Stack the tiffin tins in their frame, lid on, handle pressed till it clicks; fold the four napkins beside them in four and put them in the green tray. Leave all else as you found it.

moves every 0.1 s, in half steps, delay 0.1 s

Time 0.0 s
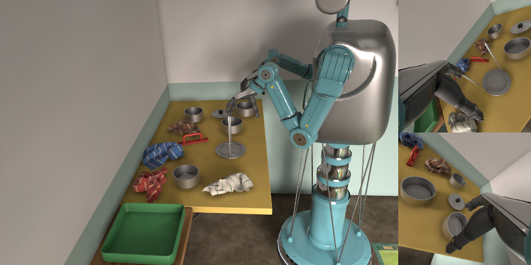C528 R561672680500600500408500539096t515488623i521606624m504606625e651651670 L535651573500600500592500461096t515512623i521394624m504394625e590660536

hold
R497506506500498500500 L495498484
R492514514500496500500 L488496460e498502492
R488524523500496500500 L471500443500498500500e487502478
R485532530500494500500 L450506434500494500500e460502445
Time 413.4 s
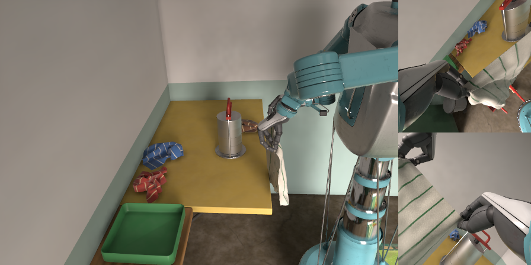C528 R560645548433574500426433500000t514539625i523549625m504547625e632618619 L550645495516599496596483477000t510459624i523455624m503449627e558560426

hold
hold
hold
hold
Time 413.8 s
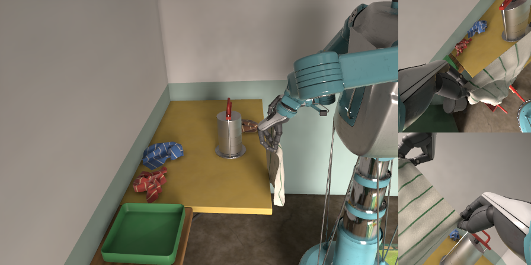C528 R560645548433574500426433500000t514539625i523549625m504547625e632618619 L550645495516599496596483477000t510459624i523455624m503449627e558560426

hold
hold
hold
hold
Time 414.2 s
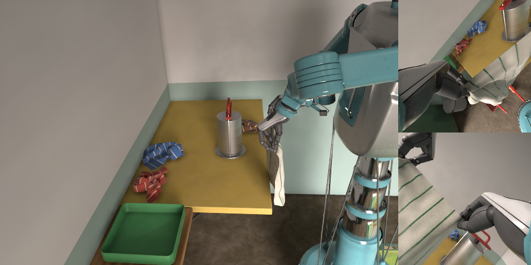C528 R560645548433574500426433500000t514539625i523549625m504547625e632618619 L550645495516599496596483477000t510459624i523455624m503449627e558560426

hold
hold
hold
hold
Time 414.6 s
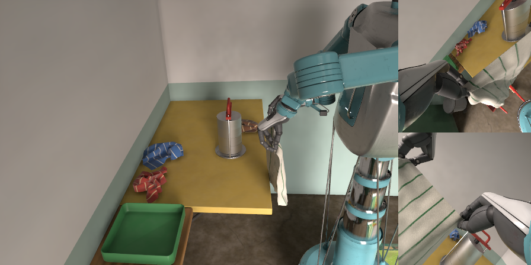C528 R560645548433574500426433500000t514539625i523549625m504547625e632618619 L550645495516599496596483477000t510459624i523455624m503449627e558560426

hold
hold
hold
hold
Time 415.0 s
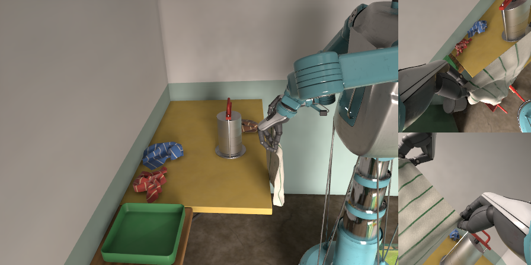C528 R560645548433574500426433500000t514539625i523549625m504547625e632618619 L550645495516599496596483477000t510459624i523455624m503449627e558560426

L500500500497500502500
R499500498 L502500499493498504500
R500500496 L502500499488496507500
L502500499483496507500
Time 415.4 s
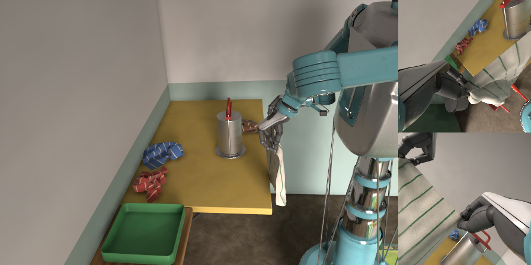C528 R560645548433574500426433500000t514539625i523549625m504547625e632618618 L550645495514599492596484478000t510459624i523455624m503449627e557560428

R501500497 L502500499482496508500
R501500497 L502498499482494508500
R500500496 L502500499482494508500
L502500499483496507500
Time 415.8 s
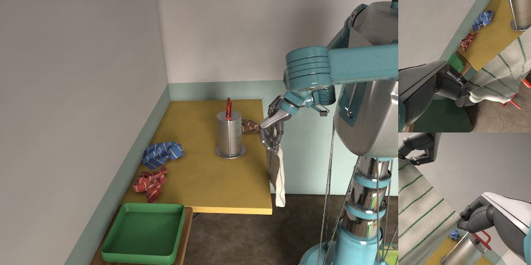C528 R560645547433574500426433500000t514539625i523549625m504547625e631618618 L551645494509598480598488484000t510459624i523455624m503449627e555559436

R498500497 L502500499483496507500
R498500497 L502500499483496507500
L501500502486496508500
R501500497 L501500502490496506500
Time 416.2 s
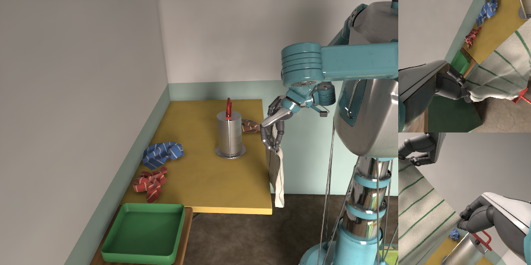C528 R560645546433574500426433500000t514539625i523549625m504547625e631619617 L551645493504595469599492488000t511459624i523455624m504449627e554559444

hold
hold
hold
hold
hold
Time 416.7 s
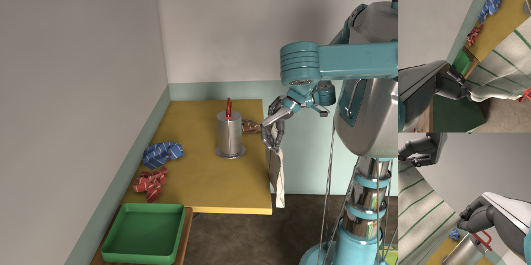C528 R560645546433574500426433500000t514539625i523549625m504547625e631619617 L551645493503594465599493490000t511459624i523455624m504449627e554559448

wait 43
R488504503 L488504500
R474508504 L476510503
R463512504 L465516504
R459518506 L461518505
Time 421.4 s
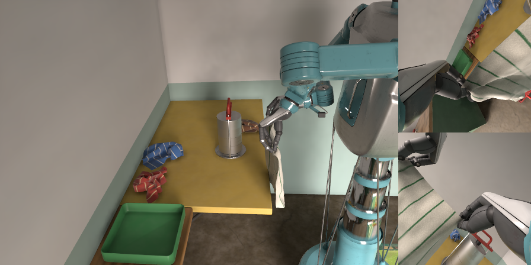C528 R557646546433574500426433500000t514539625i523549625m504547625e630619617 L548646493503594466599493490000t511459624i523455624m504449627e554560448

R456520508 L459520506
R457520507e476496495 L457522507
R457522507 L457522507
R457524507 L457522507
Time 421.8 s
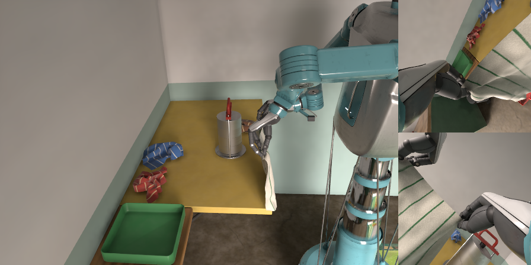C528 R548650548433574500426433500000t514539625i523549625m504547625e626619615 L540650495503594465599493490000t511459624i523455624m504449627e554562448

R458524508 L460524507e500524504
R460526507 L461528509e502536499
R462530506 L465532507e502536503
R465534507 L466534506e504540502
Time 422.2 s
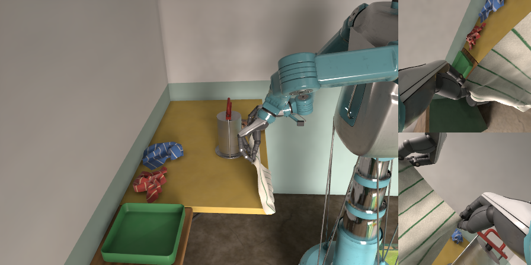C528 R539655549433574500426433500000t514539625i523549625m504547625e622619613 L531655496503594465599493490000t511459624i523455624m504449627e554568449

R467536508 L469536507e505546501
R470538508 L471536506e506540506
R473538505 L471538506
R474540506 L471540506
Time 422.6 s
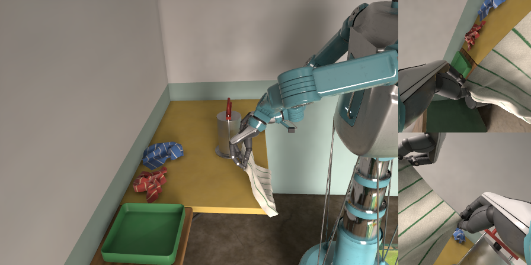C528 R531663551433574500426433500000t514539625i523549625m504547625e619620610 L524663498503594465599493490000t511459624i523455624m504449627e555576450

R474540506 L474542506
R474542506 L475542505
R474540504 L475542505
R474542504 L474542504
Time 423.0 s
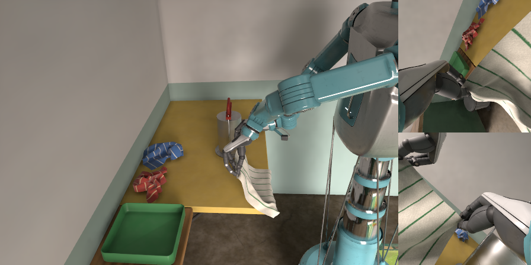C528 R526672552433574500426433500000t514539625i523549625m504547625e617622605 L518672499503594465599493490000t511459624i523455624m504449627e557583455

R477542504e481506472 L475542505
R480540505 L477540504
R481534504 L483534503
R488526503 L488524503
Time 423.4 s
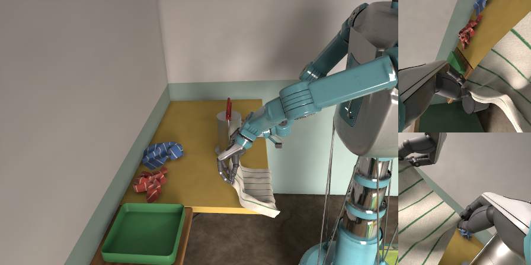C528 R520681553433574500426433500000t514539625i523549625m504547625e613624599 L513681500503594465599493490000t511459624i523455624m504449627e559590460

R496512500 L494512501
R500504500
L500502500
R500500500
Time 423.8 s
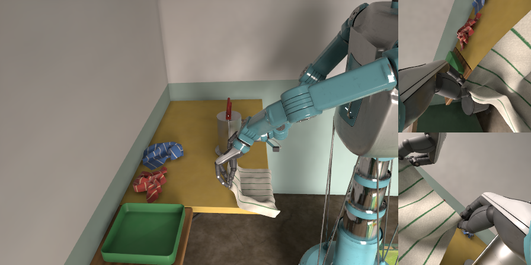C528 R519684553433574500426433500000t514539625i523549625m504547625e612625596 L511684500503594465599493490000t511459624i523455624m504449627e561592462

L500500500
hold
hold
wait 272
R512504497 L512504497504500502500
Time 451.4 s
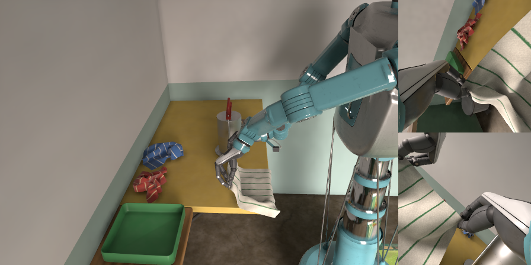C528 R519684553433574500426433500000t514539625i523549625m504547625e612625596 L511684500503594466599493490000t511459624i523455624m504449627e561593462

R525510495 L525510495508500502500
R538516494 L537514492511500503500
R544518492 L546516491514500504500
R549520492 L549518489514498504500
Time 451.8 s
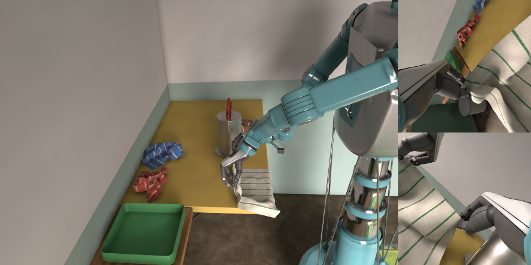C528 R525687552433574500426433500000t514539625i523549625m504547625e615626597 L517687499501596472599496489000t511459624i523455624m504449627e560592458

R547518493 L549520489512498505500
R548520495 L549522492508496505500
R547522493e520508502 L549522492506496503500
R547522493e516506500 L546522491508496502500
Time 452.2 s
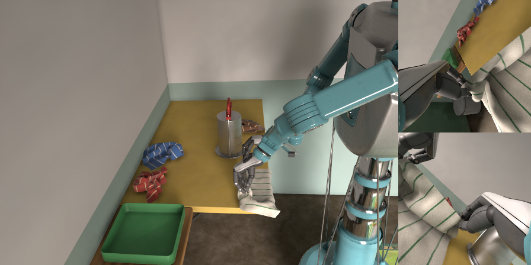C528 R535691551433574500426433500000t514539625i523549625m504547625e621628597 L527691498498598479600500491000t511459624i523455624m504449627e561595451

R544522492 L543520491509496504500
R541520494 L542520492509496504500
R540520493 L540522493509496504500
R536520495 L538522494509498504500
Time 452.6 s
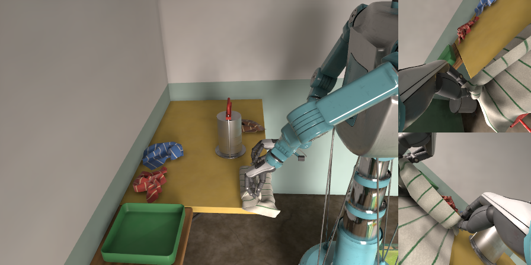C528 R545696549433574500426433500000t514539625i523549625m504547625e625630597 L537695496496599486600503494000t511459624i523455624m504449627e563599447

R535522493 L535520493508498502500e504510500
R534520494 L535522493505498501500e499500514
R533520497 L532520495503498501500e498498524
R528520497 L528520497e500500523
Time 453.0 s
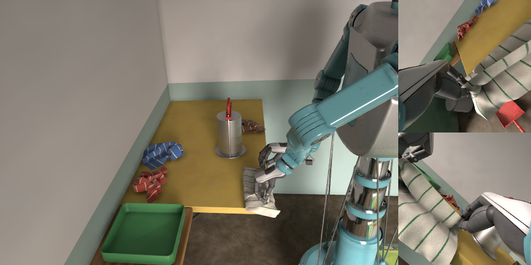C528 R552700548433574500426433500000t514539625i523549625m504547625e629632595 L544700495494599491600505496000t511459624i523455624m504449627e564601447

R524518497 L523518496e501504518
R517516497 L519514496500500500500e503506512
R511510498 L513510499e503504510
R506506499 L507506500e501502506
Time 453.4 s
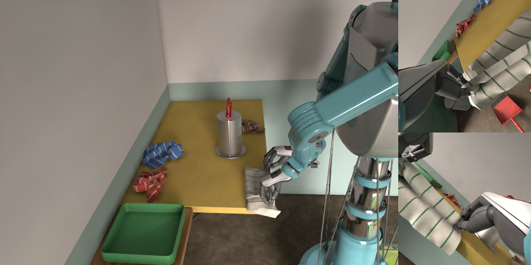C528 R557704547433574500426433500000t514539625i523549625m504547625e631633593 L549703494494599491600506497000t511459624i523455624m504449627e564602451

hold
hold
hold
hold
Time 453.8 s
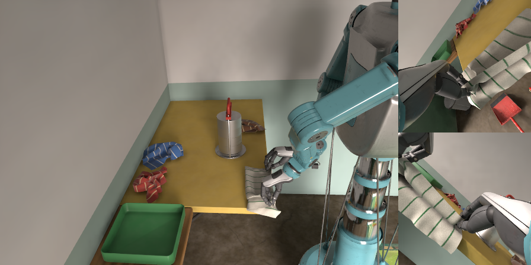C528 R557704547433574500426433500000t514539625i523549625m504547625e631634593 L549704494494599491600505497000t511459624i523455624m504449627e564602452

hold
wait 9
L502498499t506484494i497506497m501508495
L506494499t505489497i497502499m501505497
L512492497t505501499i498491501m501495498
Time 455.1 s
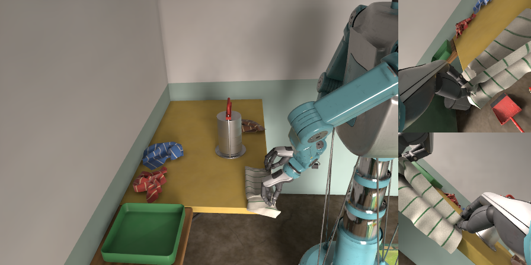C528 R557704547433574500426433500000t514539625i523549625m504547625e631633593 L550704494494599491600505497000t510459624i522455624m504449627e564602452

L519492493t505499500i500492502m501499498e497492502
L530494492t506505500i500487501m500494498e497492506
L534494491t505502500i500492500m500498499e498494508
L538482489t503508500i499489499m500493500e494488501
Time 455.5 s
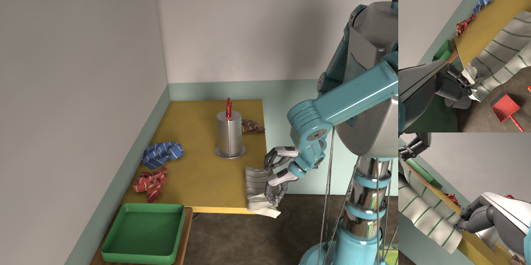C528 R557704547433574500426433500000t514539625i523549625m504547625e631633593 L555702492494599491600505496001t515461624i521445625m504445625e564601452

L536464486t500503500i500498500m500498500e488480495
L527446486t499507500i500495500m500493500e484472481
L514436489t499510500i500492500m500490500e486470469
L506442494i500492500e488472472
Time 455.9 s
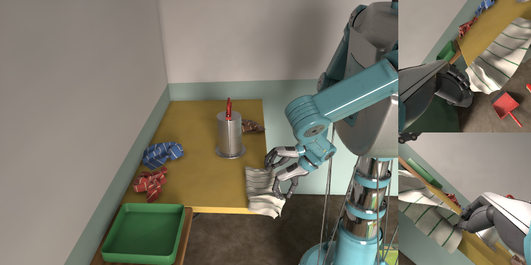C528 R557704547433574500426433500000t514539625i523549625m504547625e631633593 L561693490494599492600506496013t516467624i521438625m504439625e562597450

L502458496e491476485
L500478500
hold
L500500500
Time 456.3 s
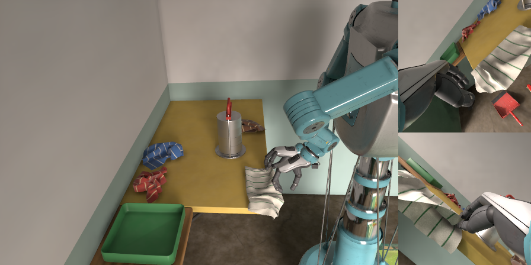C528 R557704547433574500426433500000t514539625i523549625m504547625e631633592 L562686489494599491600505497029t515475624i521431625m504431625e560592446

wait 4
L501502497500498500500
L500504493501492497500
L504510486500482493500
L507516480500472488500e504508491
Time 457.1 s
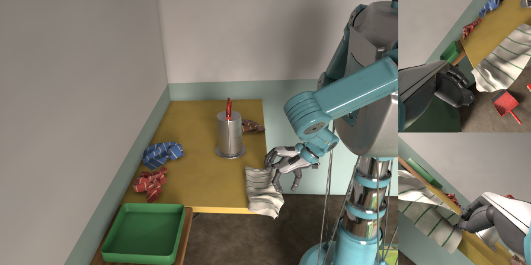C528 R557704547433574500426433500000t514539625i523549625m504547625e631633592 L562686488496600491600504501029t515475624i521431625m504431625e560592446

L510520473503464485500e505508488
L516522468503454482500e506512483
L523524463502444480500e508516479
L528526460500436477500e511518475
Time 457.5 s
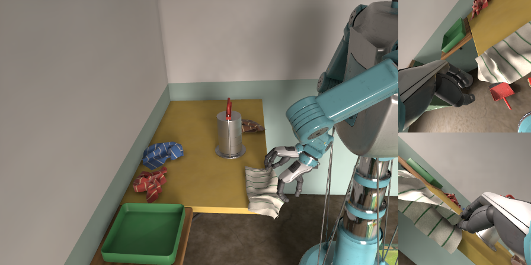C528 R557704547433574500426433500000t514539625i523549625m504547625e631633593 L565691482510599494595492531029t515475624i521431625m504431625e561594443

L536526458499428475500e513518474
L543524458500418472500e515518470
L550522463500412472500e517520467
L554518470496404470500e519520465
